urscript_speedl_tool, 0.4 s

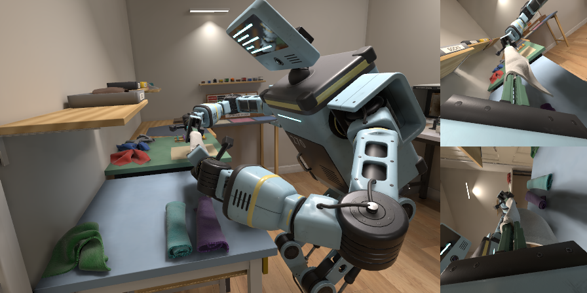R -107 212 973, 19 15 -97, -29 95 9, 5. L -66 227 747, -20 7 98, 60 79 7, 4. Base. Camera 1162, -1 25 97, 100 5 0

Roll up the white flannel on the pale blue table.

speedl(in_tool([-0.001, -0.003, 0.034, -0.02, 0.00, 0.59]), a=5) # right
rq_move(255) # right
speedl(in_tool([-0.004, 0.009, -0.032, -0.01, 0.00, -0.70]), a=5) # left
rq_move(255) # left
set_base([0.000, 0.000, 0.000])
